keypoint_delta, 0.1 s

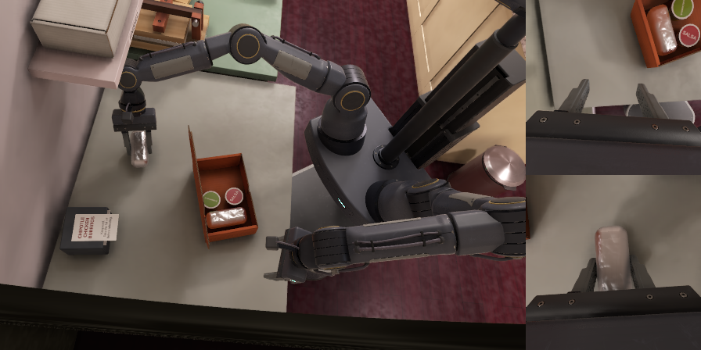R -208 990 506, 7 86 -51, -99 -1 -16, 47. L 161 875 177, -34 94 8, 21 0 98, 70. Base. Camera 1027, 14 90 41, 99 -15 0

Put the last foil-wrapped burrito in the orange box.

R528489521480500489487500507 L500500500 B500500500
